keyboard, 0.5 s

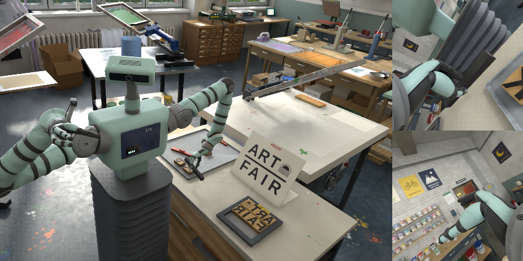R -241 406 639, 93 -3 -38, -36 -35 -86, 81, tips 13 -10 103, 18 89 104, 3 90 105. L 76 985 1337, -11 95 -28, 75 27 61, 15, tips 13 -25 104, 19 -52 105, 3 -54 105. Base. Camera 1083, 4 49 87, 100 -9 0

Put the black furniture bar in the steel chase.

L> d66 f1 s93 l1 x15 thumb 1 0 0
